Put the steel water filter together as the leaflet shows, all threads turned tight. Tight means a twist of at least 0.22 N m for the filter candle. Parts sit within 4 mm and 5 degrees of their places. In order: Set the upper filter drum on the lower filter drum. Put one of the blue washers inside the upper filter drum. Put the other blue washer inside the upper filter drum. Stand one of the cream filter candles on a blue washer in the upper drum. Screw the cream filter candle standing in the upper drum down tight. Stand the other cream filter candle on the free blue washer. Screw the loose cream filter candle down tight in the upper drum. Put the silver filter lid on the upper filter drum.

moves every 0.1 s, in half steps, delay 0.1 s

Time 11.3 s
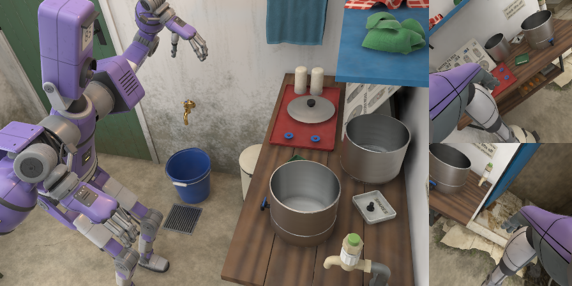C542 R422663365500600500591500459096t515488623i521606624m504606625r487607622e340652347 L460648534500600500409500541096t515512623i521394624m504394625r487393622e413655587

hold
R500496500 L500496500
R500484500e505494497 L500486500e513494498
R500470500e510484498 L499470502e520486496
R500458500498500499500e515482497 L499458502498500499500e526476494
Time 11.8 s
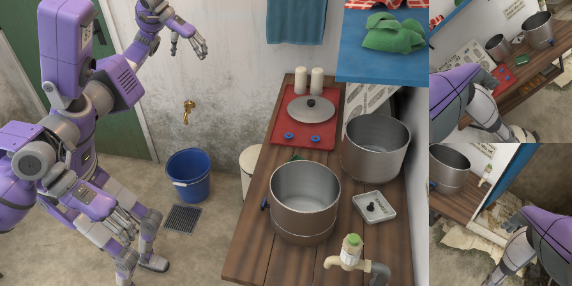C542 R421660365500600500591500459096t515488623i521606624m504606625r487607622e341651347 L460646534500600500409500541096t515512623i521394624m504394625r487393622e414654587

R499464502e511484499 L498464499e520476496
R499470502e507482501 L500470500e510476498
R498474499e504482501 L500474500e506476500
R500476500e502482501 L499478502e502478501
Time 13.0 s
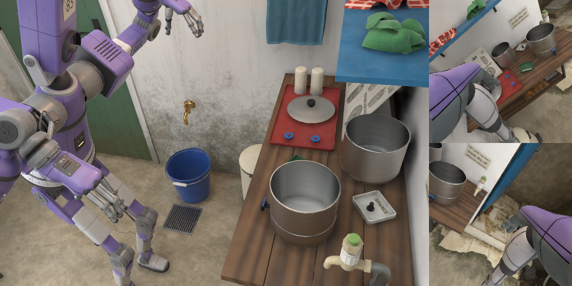C542 R421640366501600500591499459096t515488623i521606624m504606625r487607622e344636347 L460626534501600500409501541096t515512623i521394624m504394625r487393622e418637586

R500460500498500499500e495462506 L500460500e493458502
R500458500e495458506 L500458500e490454505
R500464500500500500500e495462506 L500464500e490456505
R500470500e498468506 L501470498502500501500e492460503
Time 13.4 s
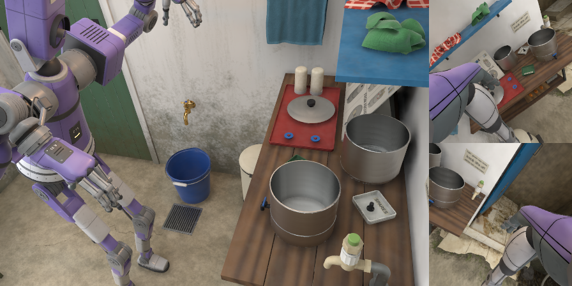C542 R421631366502600499591498459096t515488623i521606624m504606625r487607622e343628348 L459617534502600499409502541096t515512623i521394624m504394625r487393622e417628586

R503476500502500501500e499472507 L503474500e495464503
R504488498e492476509 L504484498502500501500e492474503
R504500498502500501500e493488508 L504496498e493486502
R501506498e499494504 L504504498
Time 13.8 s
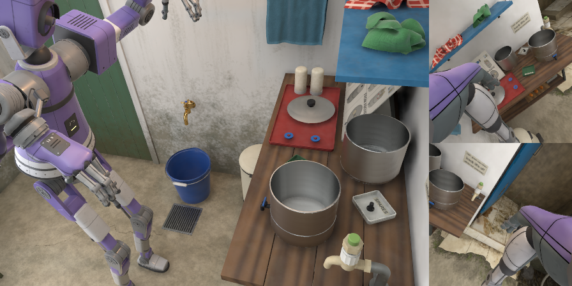C542 R421627365501600500591499459096t515488623i521606624m504606625r487607622e343622350 L460612534501600500409501541096t515512623i521394624m504394625r487393622e415621587

L501506498500500503500
L499498502
hold
hold
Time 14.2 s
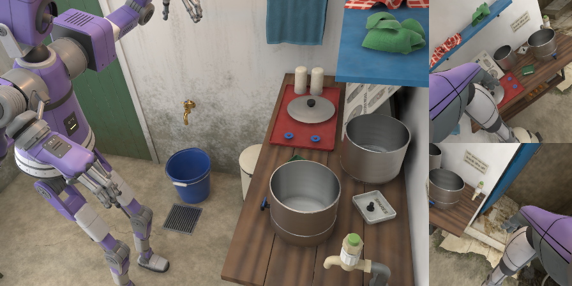C542 R422628365500600500591500459096t515488623i521606624m504606625r487607622e342622350 L460613534500600500409500541096t515512623i521394624m504394625r487393622e415620587

L501498498
L503500497498500499500
R500498500 L505504497497498500500
L507506498496498502500
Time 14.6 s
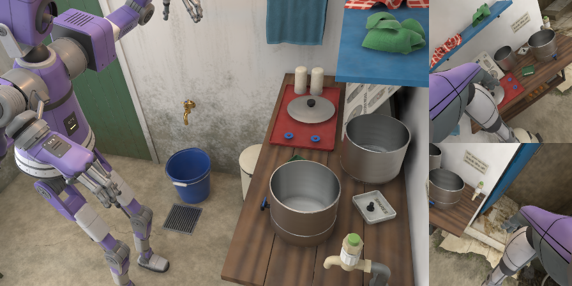C542 R422628365500600500591500459096t515488623i521606624m504606625r487607622e342622350 L461613533500600499409500541096t515512623i521394624m504394625r487393622e415621587

L511508496496498502500
L514512493494496500500e504510495
L516514490494496500500e507514495
L519514487492496501500e511518493
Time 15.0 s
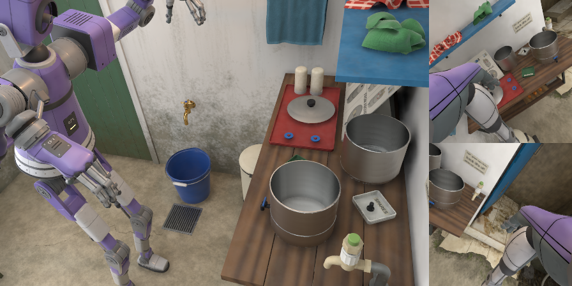C542 R422628365500600500591500459096t515488623i521606624m504606625r487607622e342622350 L463616532499600496408501539096t515512623i521394624m504394625r487393622e415622587

L520516486490496502500e511518493
L523522483490496502500e508516494
L525520480492496501500e508514494
L526522475490498502500e513516490
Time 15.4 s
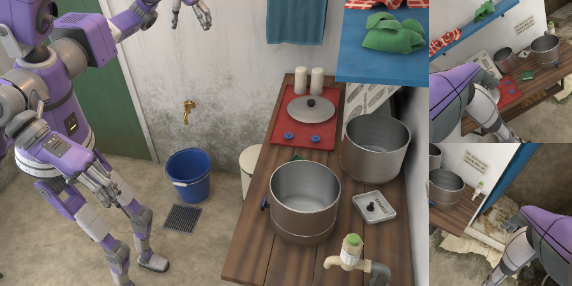C542 R422627365501600500591499459096t515488623i521606624m504606625r487607622e342622350 L468620528498599489407502536096t515512623i521394624m504394625r487393622e417625585

L526526470490498502500e519522487
L528526464490498502500e520520486
L528524458489500501500e523516483
L529524454489500501500e523516483
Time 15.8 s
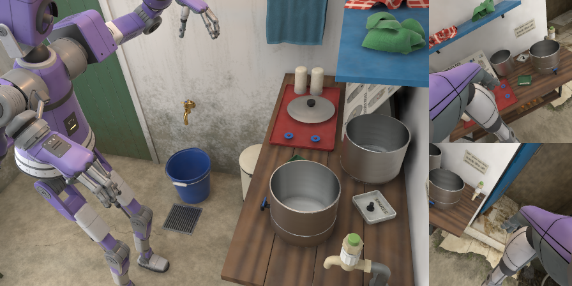C542 R422627365501600500591500459096t515488623i521606624m504606625r487607622e342622350 L474625521496598482406502534096t515512623i521394624m504394625r487393622e421629583

L527528450492500501500e525516480
L527524444493502499500e528512477
L524524439493504499500e529512475
L522524434493504499500e532508475
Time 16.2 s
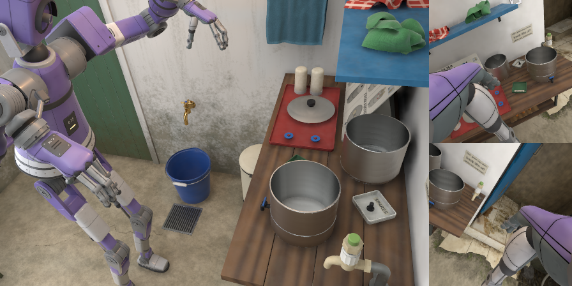C542 R422627365500600500591500459096t515488623i521606624m504606625r487607622e342621350 L480630509495597476407504535096t515512623i521394624m504394625r487393622e426632579

L520522433496506499500e532502475
L516520432497506497500e531498474
R500496500500500500500 L515516431497506495500e530492471
L512520431498506496500e529488475
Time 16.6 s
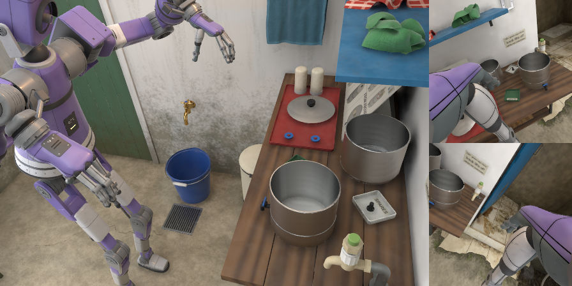C542 R422627365501600500591500459096t515488623i521606624m504606625r487607622e342621350 L484635495495596474408506539096t515512623i521394624m504394625r487393622e433632573

L509518434501508496500e529484475
L508516436502508494500e528480474
L504514440502508491500e524476475
L503514444504506493500e521474479
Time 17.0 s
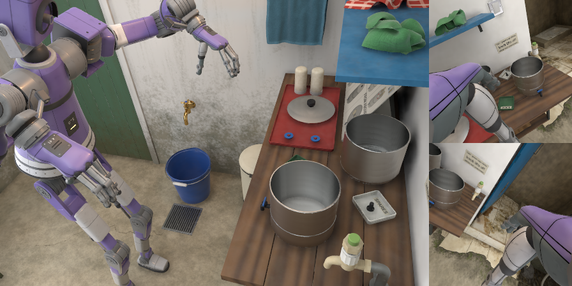C542 R422627365500600500591500459096t515488623i521606624m504606625r487607622e342622350 L486638480497597475411509544096t515512623i521394624m504394625r487393622e440629567

L502516449505506491500e521474476
L502514457505506491500e517472480
L501514462507506492500e516472482
L503512469508506491500e513470485
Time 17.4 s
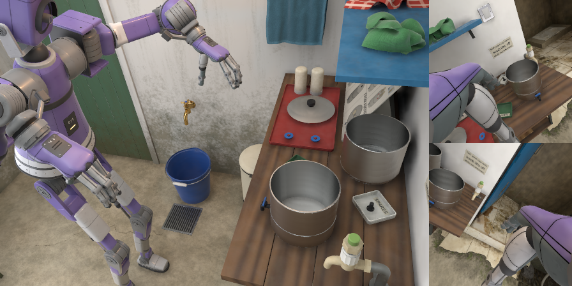C542 R422628365500600500591500459096t515488623i521606624m504606625r487607622e342621350 L487642470502598479414512549096t515512623i521394624m504394625r487393622e445623562

L504510474508504491500e510470485
L504514477507504492500e509472487
L506510481505502491500e506472490
L506510487507502492500e506476490
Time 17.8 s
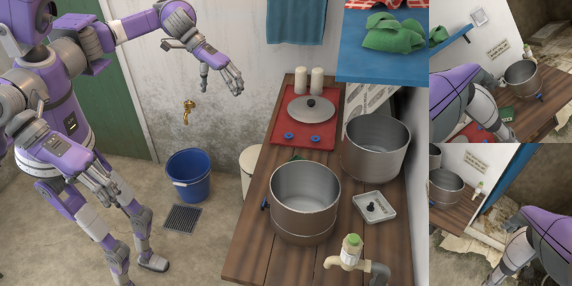C542 R422628365500600500591500459096t515488623i521606624m504606625r487607622e342621350 L488644465508598484416515552096t515512623i521394624m504394625r487393622e447617558

L505506491507502492500e504478493
L505506494505502494500e502480494
L504504495504502495500e501482496
L504504498503500497500e500486497
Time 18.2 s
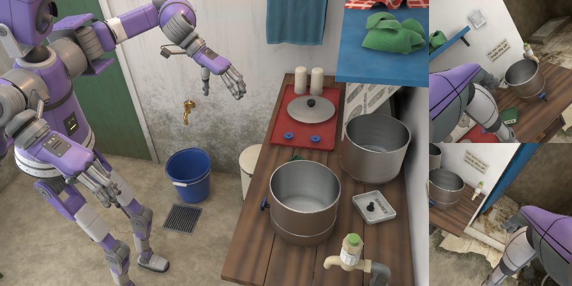C542 R422628365500600500591500459096t515488623i521606624m504606625r487607622e342622350 L489646463513599489418517554096t515512623i521394624m504394625r487393622e448612556

L504502498503500497500e500490497
Le501494496
hold
hold
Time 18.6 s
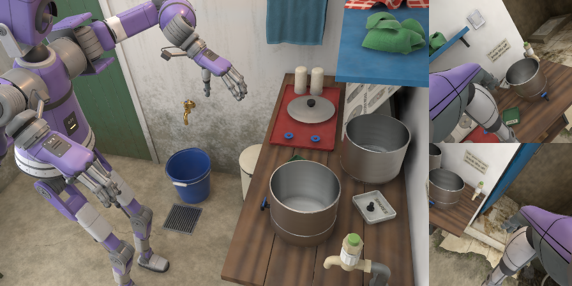C542 R422628365500600500591500459096t515488623i521606624m504606625r487607622e342621350 L490647463514599490418517555096t515512623i521394624m504394625r487393622e448610555

hold
hold
hold
B507500502
B518501506
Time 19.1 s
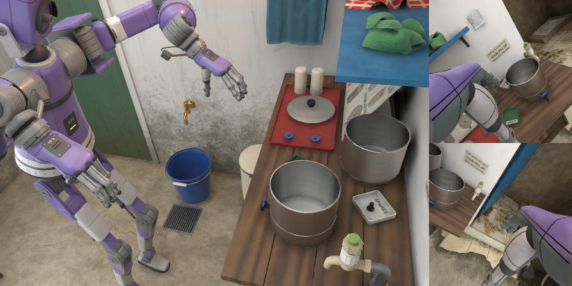C542 R422627365500600500591500459096t515488623i521606624m504606625r487607622e342622350 L490646463514598490418517555096t515512623i521394624m504394625r487393622e448610555

B531502511
B543502515
B552503518
B559503520
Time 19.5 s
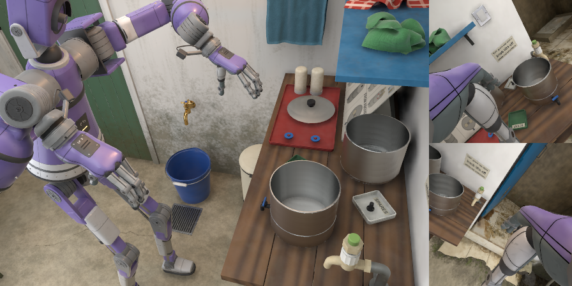C542 R439627363500600500593500463096t515488623i521606624m504606625r487607622e357622346 L504646462515598491416517552096t515512623i521394624m504394625r487393622e457610554

B563504521
B564504521
B561504521
B557503520
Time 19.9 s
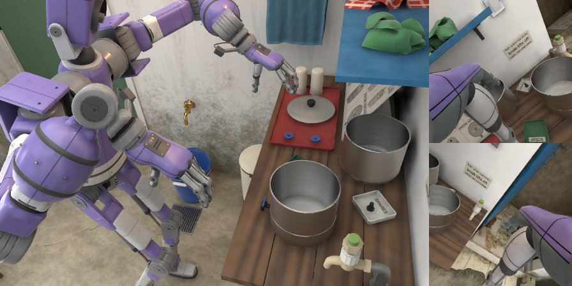C542 R472628359500600500595500468096t515488623i521606624m504606625r487607622e390622337 L530647462515599492413517546096t515512623i521394624m504394625r487393622e477610551

B549503517
B539502514
B529501510
B516501506
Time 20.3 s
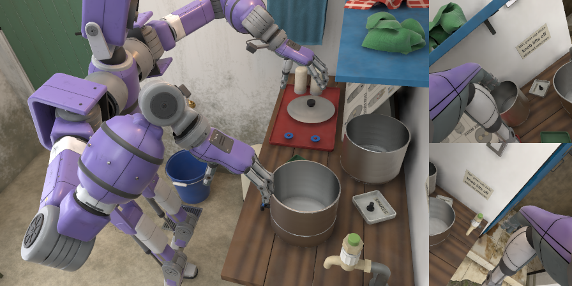C542 R497628358500600500596500473096t515488623i521606624m504606625r487607622e418622332 L550647464515599492411517542096t515512623i521394624m504394625r487393622e494610550

hold
hold
hold
hold
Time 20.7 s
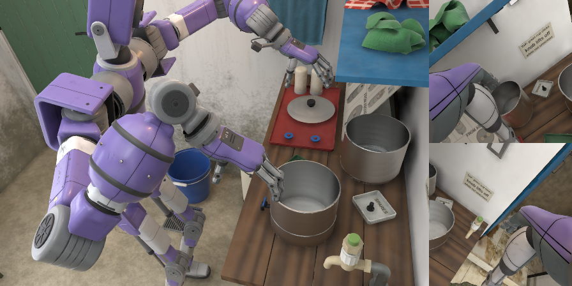C542 R499627358500600500596500474096t515488623i521606624m504606625r487607622e423622331 L552646465516598492411517541096t515512623i521394624m504394625r487393622e497610550

hold
hold
hold
hold
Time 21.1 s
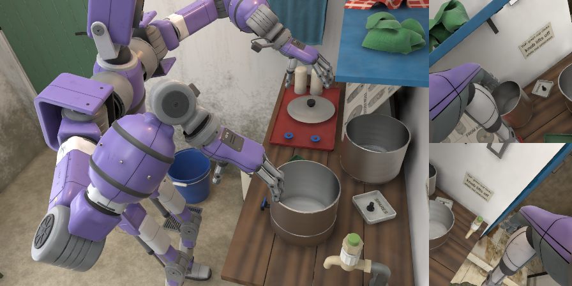C542 R499628358500600500596500474096t515488623i521606624m504606625r487607622e423622331 L552647465515599492411517541096t515512623i521394624m504394625r487393622e497610550

Re496494499
Re484480497
Re479470497
Re480468499
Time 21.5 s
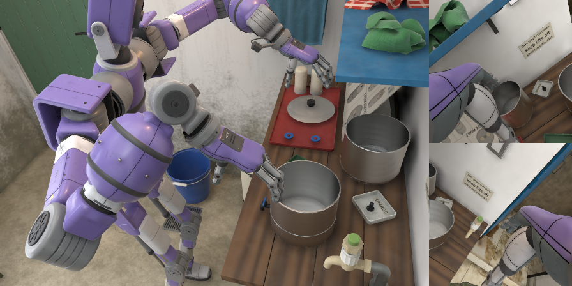C542 R500628358500600500597500474096t515488623i521606624m504606625r487607622e422620330 L552647465515599492411517541096t515512623i521394624m504394625r487393622e497610550

Re480470499
Re480474499
Re482474500
Re486476501
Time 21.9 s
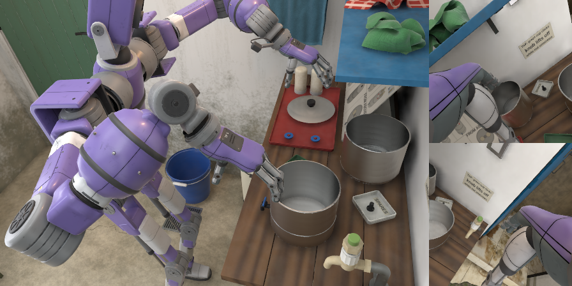C542 R499627358500600500596500474096t515488623i521606624m504606625r487607622e418613330 L552646465515598492411517541096t515512623i521394624m504394625r487393622e497610550

Re486476501
Re486476501
Re489480501
Re489480501
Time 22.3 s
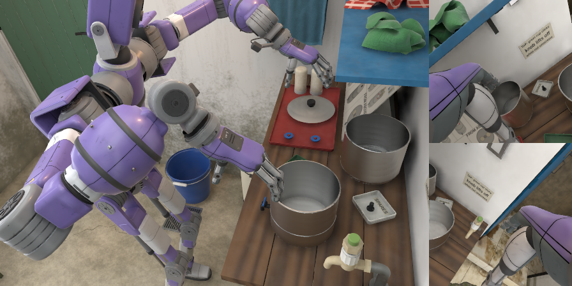C542 R499627358500600500596500474096t515488623i521606624m504606625r487607622e414608330 L552646465515599492411517541096t515512623i521394624m504394625r487393622e497610550

Re489478504 Le500496500
Re488478505
Re488480505
Re488476505
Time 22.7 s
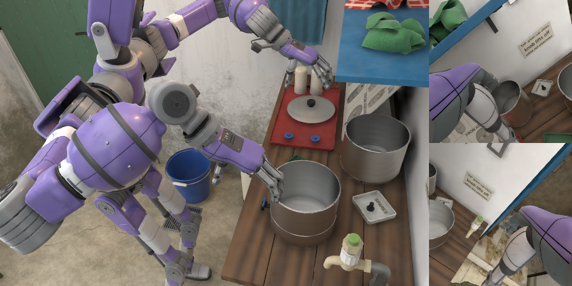C542 R499627358500600500596500474096t515488623i521606624m504606625r487607622e412604331 L552647465515599492411517541096t515512623i521394624m504394625r487393622e497609550

Re489474507
Le501506498
Re493484505
hold
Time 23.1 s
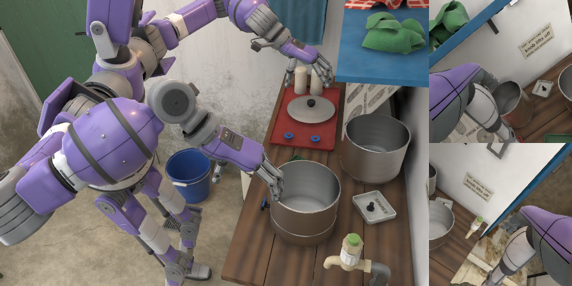C542 R499628358500600500597500474096t515488623i521606624m504606625r487607622e410599332 L552647465515599492411517541096t515512623i521394624m504394625r487393622e496609550

hold
hold
hold
R494508498500496497500 L517514502500504500500t500496501i500504501m500504500r500505500
R487518497499492492500 L534530503500508500500t500490501i500510501m500510500r500510500
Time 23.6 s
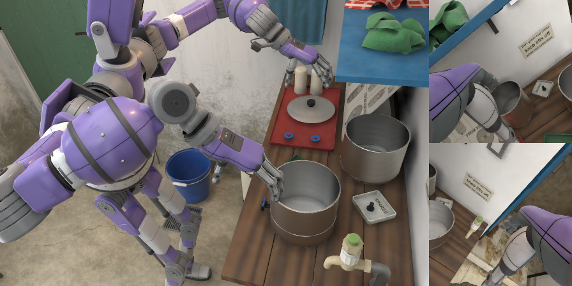C542 R499627358500600500596500474096t515488623i521606624m504606625r487607622e409598333 L552646465515598492411517541096t515512623i521394624m504394625r487393622e497610550

R477530496496486486500 L556550506500514500500t500489501i500512501m500512500r500512500
R468538494496480480500 L574562506500518497500t500487500i500512500m500512500r500512500
R462544492497476479500 L586570508500518497500t500488500i500511500m500512500r500512500
R464544490498476477500e424596512 L586570508500520497500t500488500i500511500m500512500r500512500e523522470
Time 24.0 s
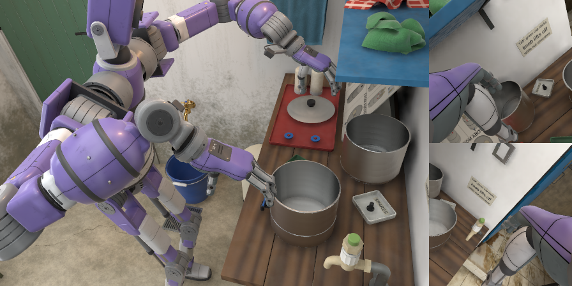C542 R495633357510599499598490484096t515488623i521606624m504606625r487607622e401610331 L563656466515598491415517550077t515499624i521408626m504407625r488407622e498614548

R464542490498478477500e421582522 L586568508500520500500t500487500i500511500m500512500r500512500
R464542490498480480500 L589566507500520500500t500489500i500511500m500512500r500512500
R474530493500484484500 L590562506502520501500t500490500i500511500m500511500r500511500
R483524496501488490500 L590558506504520501500t500493500i500506500m500505500r500505500
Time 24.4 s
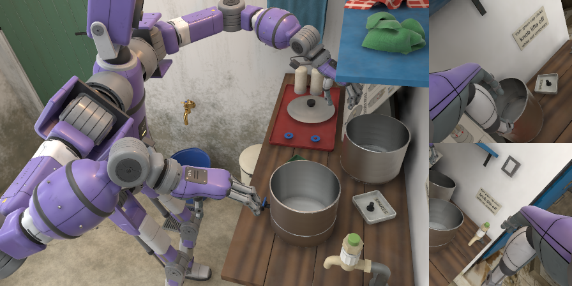C542 R488642355526596500596474501096t515488623i521606624m504606625r487607622e384628335 L582671467513599489423517562046t515484624i521423626m504423625r488423622e504620540

L574544503504516501500t500498500i500504500m500504500r500503500
R498504499 L554532502503512503500i500502500m500501500
R500500500500500500500 L528516501t500493498i500506498m500504499
Lt500498500i500501500m500501500
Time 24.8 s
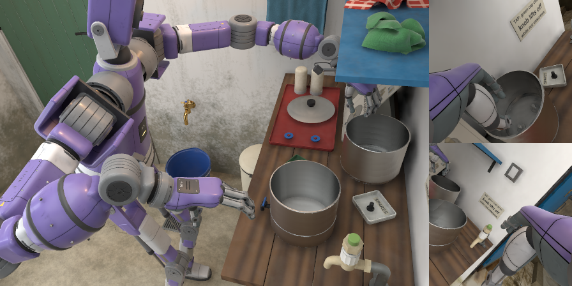C542 R486645354531595502595469506096t515488623i521606624m504606625r487607622e379633338 L597681468509599490431514571034t515478625i521430626m504429625r488429622e511628522

Li500498500
hold
L501500498498500499500
L495506503495500496500
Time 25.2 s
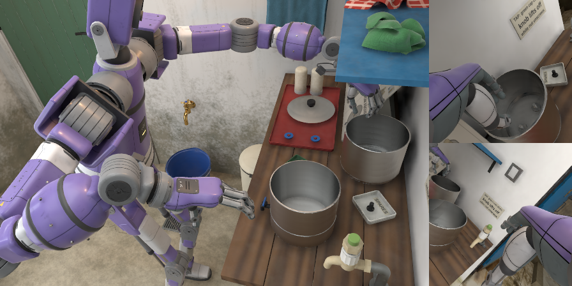C542 R486645355531595502595469506096t515488623i521606624m504606625r487607622e379633338 L598681468509599490432514572031t515476624i521430625m504431625r488429622e511629520

L484514510491500492500
L470524519486500485500
L462534523480502480500
L465542520479502482500
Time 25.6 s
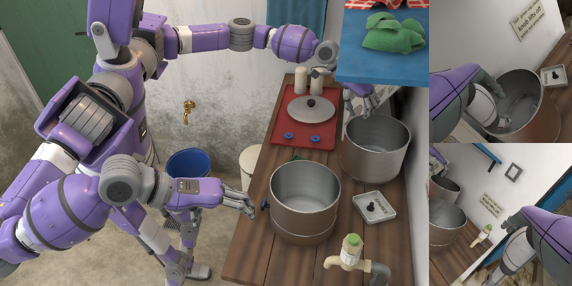C542 R486645354531595502595469506096t515488623i521606624m504606625r487607622e379633338 L595684470516597484433523570031t515476624i521430625m504430625r488429622e508632529

L473544513480500483500
L485552505486500488500
L493560502494500495500
L498554499
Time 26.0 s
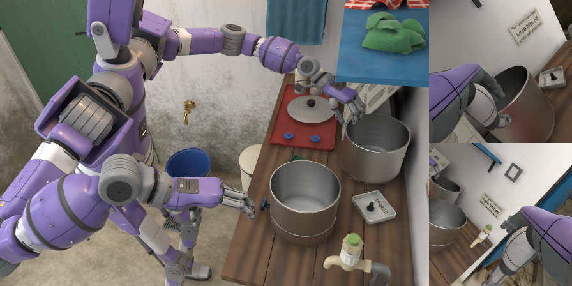C542 R486645354531595502595469506096t515488623i521606624m504606625r487607622e379633338 L590694473528592471437540567031t515476624i521430625m504430625r488429622e500642539

L499544502
L500522500
L500508500
hold
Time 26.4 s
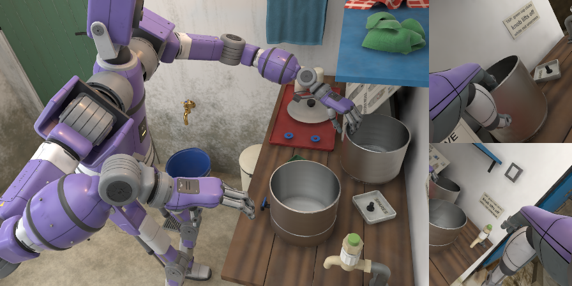C542 R486645354531595502595469506096t515488623i521606624m504606625r487607622e379633338 L590703473528591471437540566031t515476624i521430625m504430625r488429622e499649536

Lt500497500i500501500m500502500r500502500
Lt500495500i500504500m500505500r500505500
Lt500495500m500505500r500505500
Lt500495500i500504500m500505500r500505500
Lt500496500i500504500m500505500r500505500
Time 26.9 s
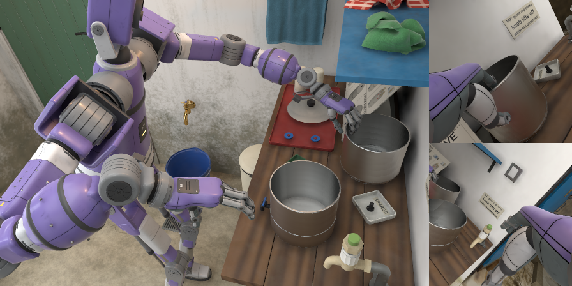C542 R486645354531595502595469506096t515488623i521606624m504606625r487607622e379633338 L590703473528592471437540566023t515472624i521433625m504435625r488434622e499649536

Lt500496500i500504500m500505500r500505500
Lt500496500i500504500m500505500r500505500
Lt500495500i500504500m500505500r500505500
Lt500495500i500504500m500505500r500505500
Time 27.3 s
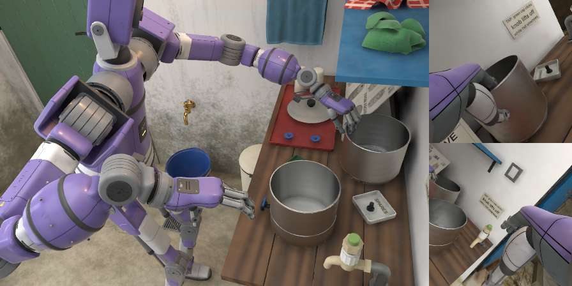C542 R486645354531595502595469506096t515488623i521606624m504606625r487607622e379633338 L590703473528592471437540566013t515467625i521438625m504441625r488440622e499649536

Lt500495500i500505500m500505500r500505500
Lt500495500i500505500m500505500r500506500
Lt500495500i500505500m500504500r500500499
Lt500500499i500505500m500501499
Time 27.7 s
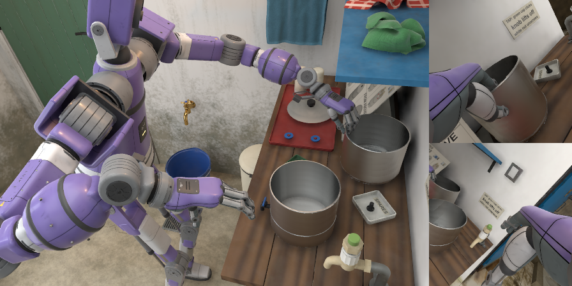C542 R486645354531595502595469506096t515488623i521606624m504606625r487607622e379633338 L590703472528592471437540566002t515462625i521443625m504447626r487445623e499649536

Lt500492497i500503499m500503498r500503499
Lt502475489i499512494m500507496r501503499
L499502502498500499500t505461480i498519490m501511495r501505498
L500500500t506459476i498521489m501513493r501507497
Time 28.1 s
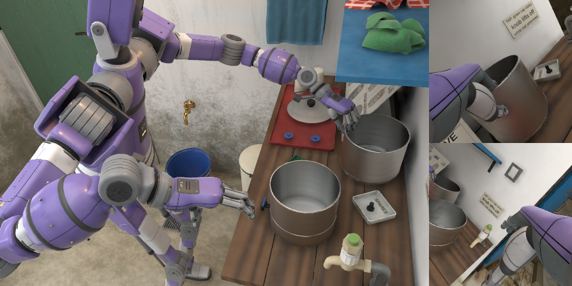C542 R486645354531595502595469506096t515488623i521606624m504606625r487607622e379633338 L590703472528592471437540567000t515460624i521447625m504448625r487445622e499649536

L500494500i497521489e502490504
L498486499
L500474500
L500464500
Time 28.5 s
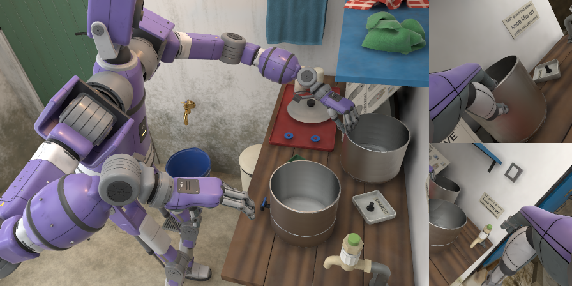C542 R486645354531595502595469506096t515488623i521606624m504606625r487607622e379633338 L589702473527592471437540567000t516458624i521446625m506449625r488446621e500647537

L501464498
L500472500
hold
hold
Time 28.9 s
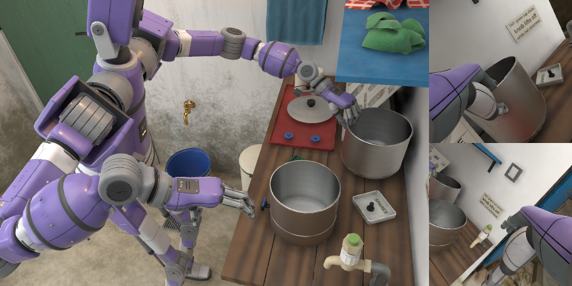C542 R486645354531595502595469506096t515488623i521606624m504606625r487607622e379633338 L590697473527592471437540567000t517458624i521446625m506449625r488447621e500643538

L500494500495500496500
L498494499
L497496500498500496500
hold
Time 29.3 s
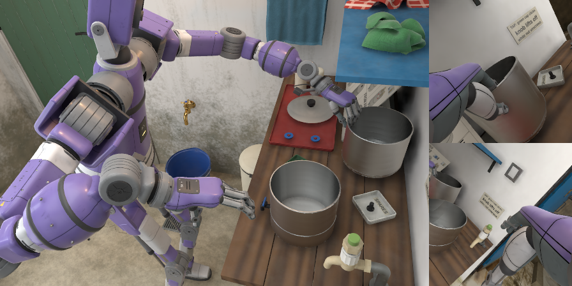C542 R486645354531595502595469506096t515488623i521606624m504606625r487607622e379633338 L590696472528591470437541566000t517458624i521446625m506449625r488447621e500643539

hold
hold
hold
L498496499
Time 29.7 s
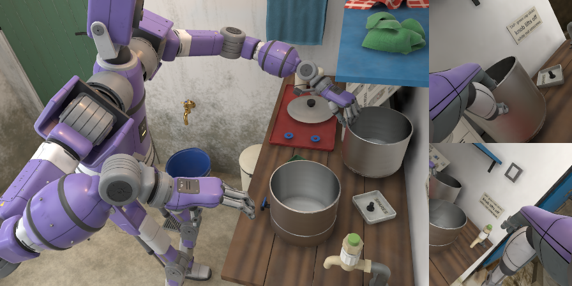C542 R486645354531595502595469506096t515488623i521606624m504606625r487607622e379633338 L590696473528591471437540566000t517458624i521446625m506449625r488447621e500643539

Lt504461476r501506497
hold
L498494499
hold
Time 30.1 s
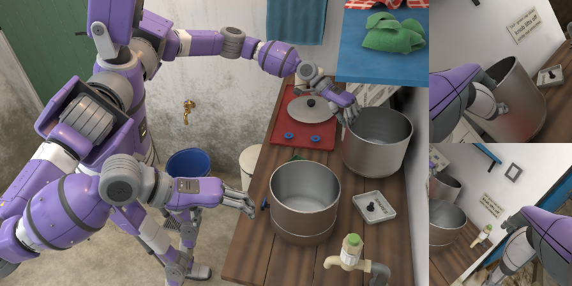C542 R486645354531595502595469506096t515488623i521606624m504606625r487607622e379633338 L590696473528591471437540566000t517458624i521446625m506449625r488447621e500643539

hold
L491486495
L482472487
L473454479
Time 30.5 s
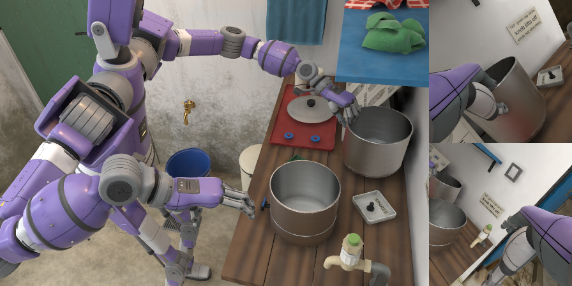C542 R486645354531595502595469506096t515488623i521606624m504606625r487607622e379633338 L589695472528592471437540566000t517458624i521446625m506449625r488447621e500642540

L463444476
L454434468497498497500
L446426464
L444420460
